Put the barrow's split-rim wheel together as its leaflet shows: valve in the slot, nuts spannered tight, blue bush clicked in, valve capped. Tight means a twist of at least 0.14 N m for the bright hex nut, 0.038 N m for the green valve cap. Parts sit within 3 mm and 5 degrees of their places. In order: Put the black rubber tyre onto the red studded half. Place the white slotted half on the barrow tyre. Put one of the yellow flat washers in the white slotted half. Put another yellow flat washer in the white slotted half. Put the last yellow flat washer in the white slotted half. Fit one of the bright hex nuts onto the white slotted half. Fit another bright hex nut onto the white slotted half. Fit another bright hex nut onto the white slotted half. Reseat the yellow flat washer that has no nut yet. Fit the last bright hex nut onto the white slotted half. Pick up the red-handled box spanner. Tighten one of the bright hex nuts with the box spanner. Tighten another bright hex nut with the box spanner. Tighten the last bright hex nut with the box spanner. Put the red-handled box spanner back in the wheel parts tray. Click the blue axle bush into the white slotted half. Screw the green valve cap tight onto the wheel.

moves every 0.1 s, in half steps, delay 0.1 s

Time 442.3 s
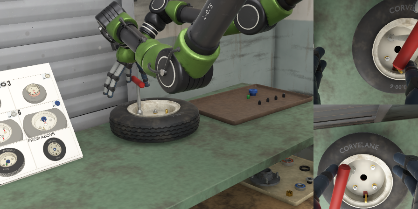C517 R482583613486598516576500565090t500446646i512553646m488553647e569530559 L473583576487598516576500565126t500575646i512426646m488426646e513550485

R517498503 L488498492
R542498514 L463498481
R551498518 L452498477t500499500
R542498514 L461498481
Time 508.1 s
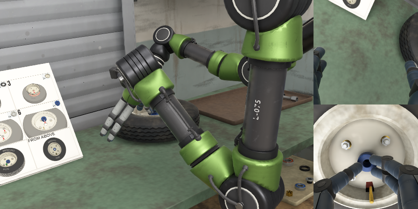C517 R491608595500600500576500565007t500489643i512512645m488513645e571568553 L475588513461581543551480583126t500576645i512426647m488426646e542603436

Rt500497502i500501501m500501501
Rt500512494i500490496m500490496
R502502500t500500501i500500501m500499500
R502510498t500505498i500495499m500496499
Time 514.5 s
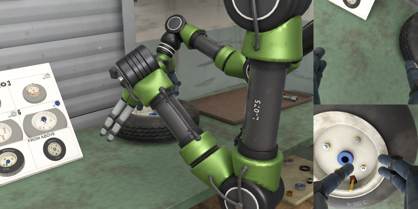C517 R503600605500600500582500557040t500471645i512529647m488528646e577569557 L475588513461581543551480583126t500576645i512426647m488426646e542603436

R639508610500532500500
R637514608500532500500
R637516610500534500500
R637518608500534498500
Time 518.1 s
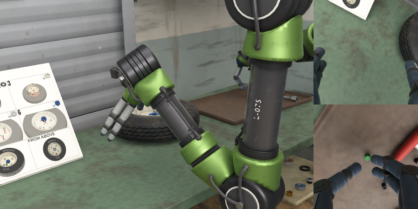C517 R586613674500600500600500490009t500488643i512514645m488514645e617558586 L475588513461581543551480584126t500576645i512426647m488426646e541603436

R500534500500520500500i500506502
R500536498t500493502
R500530498
R499522496t500499500
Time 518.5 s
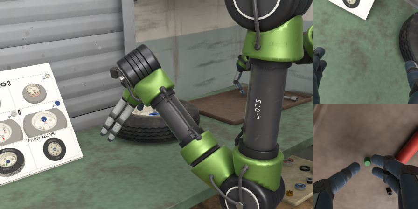C517 R586618674500600499598500481019t500481646i512518646m488517647e617560585 L475588513461581543551480584126t500576645i512426647m488426646e541603436

hold
hold
hold
hold
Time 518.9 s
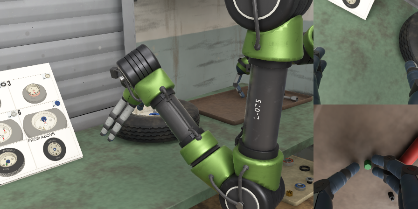C517 R586621674500600500598500481020t500481646i512518646m488518647e617560585 L475588513461581543551480584126t500576645i512426647m488426646e541603436

Rt500504500i500496500m500495500
Rt500505500i500495500
Rt500505500m500494500
Rt500505500i500495500m500494500
Rt500505500i500495500m500494500
Rt500505500i500495500m500494500
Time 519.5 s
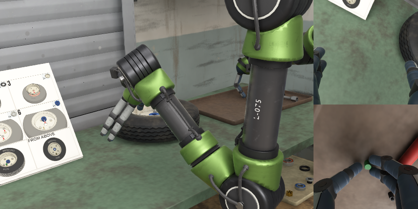C517 R586621674500600500598500481009t500486646i512513646m488512647e617560585 L475588513461581543551480584126t500576645i512426647m488426646e541603436

Rt500505500i500495500m500494500
Rt500501500i500499500m500498500
Rt500504498i500497499m500497498
Rt500505497i500497498
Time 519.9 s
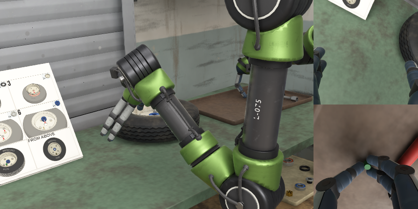C517 R586621674500600500598500481002t500489646i512510647m488507648e617560585 L475588513461581543551480584126t500576645i512426647m488426646e541603436

R502496498t500507497i500495498m500495498
R502486498t500505498m500496499
R501470496500502500500i500494498
R501448494502506500500m500498499
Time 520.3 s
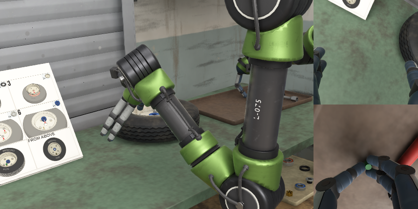C517 R586620674500600500598500481000t500491645i512510647m488506646e617560585 L475588513461581543551480584126t500576645i512426647m488426646e541603436

R501428487506512501500t500503499i500495498m500500499
R508404472511520502500m500501500
R516386450513528503500
R526384417515534505500
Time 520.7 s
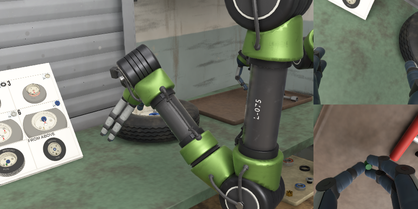C517 R586611673500600502597501475000t500491645i512510647m488505646e617564582 L475588513461581543551480584126t500576645i512426647m488426646e541603436

R536394386518538507500t500504499m500498500
R544418360518540508500m500497499
R551436342519542510500
R550450340517540511500m500498499
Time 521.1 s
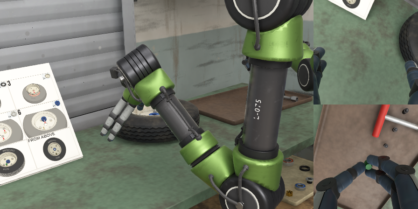C517 R591594659498599513590508457000t500491645i512510647m488505646e620580568 L475588513461581543551480584126t500576645i512426647m488426646e541603436

R548456349515538511500
R539460375512530510500
R531466406508524509500
R518476441
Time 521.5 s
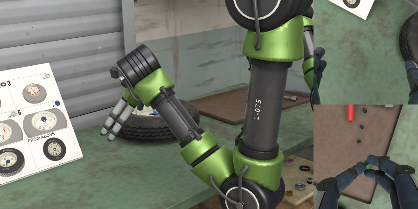C517 R599586635495597523579518441000t500492645i512510647m488503645e623593549 L475588513461581543551480584126t500576645i512426647m488426646e541603436

R510486469500508502500
hold
Rt500503499i500496499
hold
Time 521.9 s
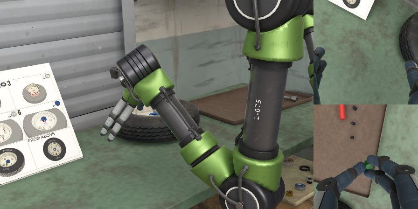C517 R601583628494597525574521436000t500492645i512510647m488503645e624595544 L475588513461581543551480584126t500576645i512426647m488426646e541603437

R502498498
hold
hold
R502500500
hold
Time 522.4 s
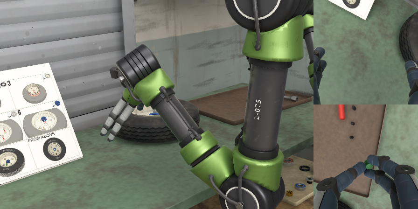C517 R601583628494597525574521436000t500492645i512511647m488503645e624595544 L475588513461581543551480584126t500576645i512426647m488426646e541603436

hold
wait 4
R502500498e500494490 Le505490497
Re501488485 Le511482492
Re502482479 Le516476488
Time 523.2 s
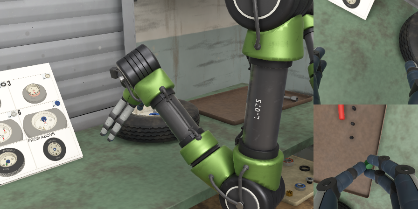C517 R601583628494597525574521436000t500492645i512511647m488503645e624595544 L475588513461581543551480584126t500576645i512426647m488426646e541603436

Re501480477 Le518472486
Re501476475 Le519468486
Re503472473 L502502498e523462483
Re502468471 Le525458483
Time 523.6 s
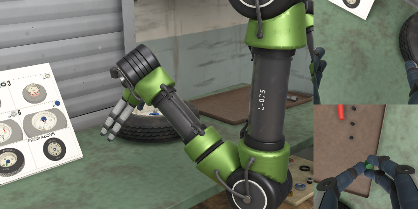C517 R601583628494597525574521436000t500492645i512511647m488503645e625592541 L475588513461581543551480584126t500576645i512426647m488426646e544599434

Re503464467 Le525454483
Re503462465 Le527450482
Re503458465 Le525446483
Re503456465 Le525444483
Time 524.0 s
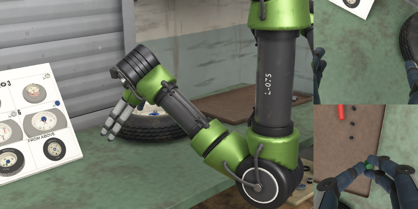C517 R601583628494597525574521436000t500492645i512511647m488503645e625587536 L475588513461581543551480583126t500576645i512426647m488426646e548591432

Re503454467 Le523442483
Re503452467 Le521442485
Re504452469 Le521442485
Re504452469 Le518442488
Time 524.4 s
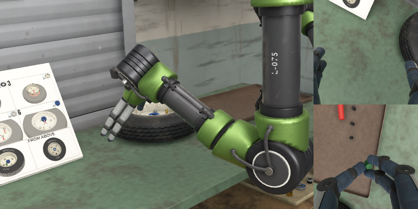C517 R601583628494597525574521436000t500492645i512511647m488503645e626579531 L475588513461581543551480583126t500576645i512426647m488426646e552582429

Re502452471 Le518442488
Re503450473 Le516442488
Re503450473 Le514442491
Re503448475 Le512442491
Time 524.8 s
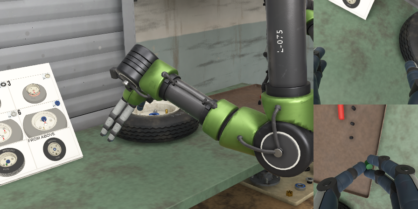C517 R601583628494597525574521436000t500492645i512511647m488503645e626572526 L475588513461581543551480584126t500576645i512426647m488426646e555573427

Re503448477 Le511442492
Re501448477 Le509442494
Re502448479 L500498498e507442494
Re502448481 Le507444496
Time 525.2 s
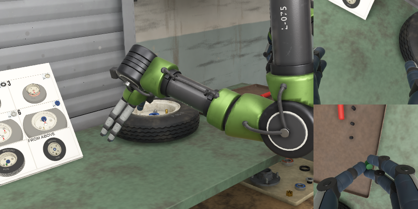C517 R601583628494597525574521436000t500492645i512511647m488503645e627563523 L475588513461581543551480583126t500576645i512426647m488426646e557564425

Re501454484 Le505452497
Re501462487 L502498498e504460497
R500496498e500470492 Le502470498
Re501478494
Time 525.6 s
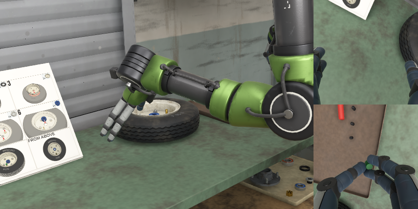C517 R601584628495597525574521436000t500492645i512511647m488503645e627556520 L475588513461581543551480583126t500576645i512426647m488426646e558556425

hold
hold
hold
hold
R490498492501482496500
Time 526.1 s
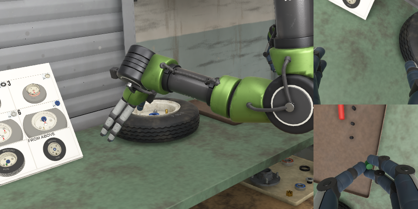C517 R601583628494597525574521436000t500492645i512511647m488503645e627553520 L475588513461581543551480584126t500576645i512426647m488426646e559553425

R477500486502460489500
R459502480502430481500
R446502475501406475500
R432502469500386471500
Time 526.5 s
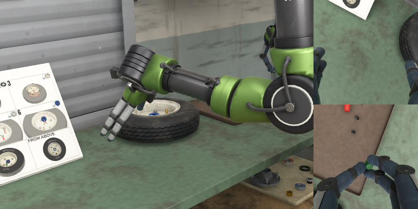C517 R597584626495597525588516456000t500492645i512511647m488503645e627553521 L475588513461581543551480584126t500576645i512426647m488426646e559553425

R425500465502370469500
R420500461512362469500i500495498
R418498460524360470500t500504498i500494498
R420500458542364475500
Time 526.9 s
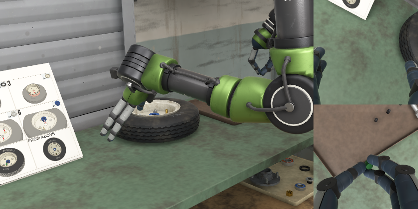C517 R586585621496597525597498523000t500492645i512511647m488503645e624551529 L475588513461581543551480584126t500576645i512426647m488426646e558553425

R423500455556370476500
R425502454568374476500
R423500455574376472500
R421500455574378462500
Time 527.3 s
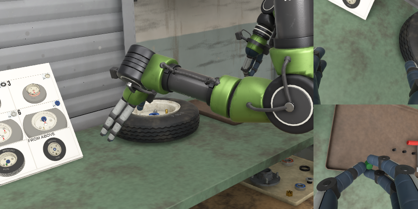C517 R573585615483587547557470576000t500492645i512511647m488503645e622552525 L475588513461581543551480584126t500576645i512426647m488426646e559553424

R420500458570378453500
R418498458561380440500
R416498458553380432500
R414498459546382425500
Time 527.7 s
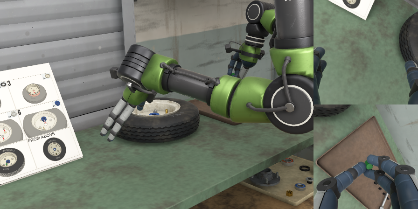C517 R560585609467572561490433574000t500492645i512511647m488503645e622553518 L475588513461581543551480584126t500576645i512426647m488426646e559553424

R414498459541382420500
R416496460532382418500 L502498498
R417496462523382415500
R419496466511382414500
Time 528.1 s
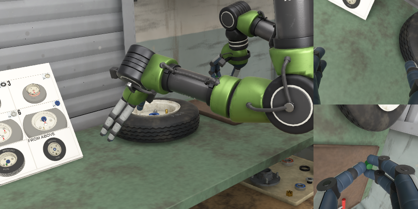C517 R546585603461575553425441529000t500492645i512511647m488503645e616552520 L475588513461581543551480584126t500576645i512426647m488426646e559553425

R422496467500382412500
R424498469488382413500
R426498468478382415500
R426500470474378424500
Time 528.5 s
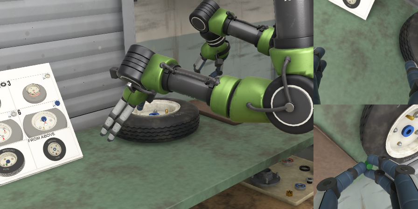C517 R533585597474592530406483471000t500492645i512511647m488503645e603548526 L475588513461581543551480584126t500576645i512426647m488426646e559553424

R426500468474372434500
R424504467482366451500t500503499i500495498
R423506463489358468500t500502499
R422512461494354481500
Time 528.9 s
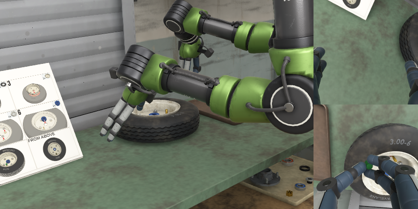C517 R521586592496600507446504416000t500492645i512511647m488503645e589542530 L475588513461581543551480584126t500576645i512426647m488426646e559553424

R423516463496352491500t500503499
R423524463497352495500
R428532466496354499500
R439542472496368501500
